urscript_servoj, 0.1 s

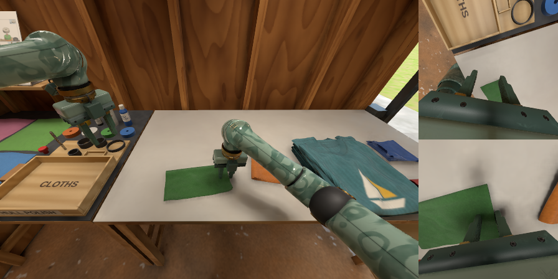R joints 63 12 -52 83 99 -132 -87, 532 -65 834, -1 8 -100, 12 -99 -8, 31. L joints 126 52 -108 92 141 -111 -46, 527 314 1036, 0 0 -100, 87 -50 0, 48. Torso joints 268. Base. Head 0 40. Camera 179 -1 1313, 76 0 -64, 0 -100 0
servoj([1.0973, 0.2142, -0.9130, 1.4505, 1.7353, -2.3013, -1.5146]) # right
rq_move(183) # right
servoj([2.1925, 0.9059, -1.8890, 1.6116, 2.4660, -1.9441, -0.7949]) # left
rq_move(144) # left
set_torso([0.268])
set_base([0.000, 0.000, 0.0000])
set_head([-0.0007, 0.7007])

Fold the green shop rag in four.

servoj([1.0827, 0.2013, -0.9007, 1.4454, 1.7145, -2.2720, -1.5473]) # right
rq_move(200) # right
servoj([2.1912, 0.9050, -1.8885, 1.6064, 2.4665, -1.9446, -0.7985]) # left
set_base([0.000, 0.000, -0.0001])
